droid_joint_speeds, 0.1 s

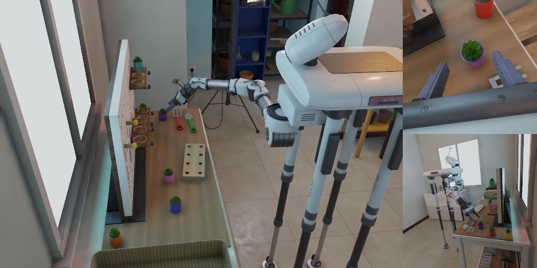R joints 93 93 -103 59 -54 40 -36, 685 -627 101, 70 -15 -69, -22 -98 -1, 72. Torso joints 620. Base. Camera 679 1201 1116, -8 -83 -55, -100 9 0

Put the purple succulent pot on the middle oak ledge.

[0.00, -0.02, 0.00, -0.01, -0.01, -0.01, -0.01, 0.35, 0.000, 0.000, 0.000, 0.00]
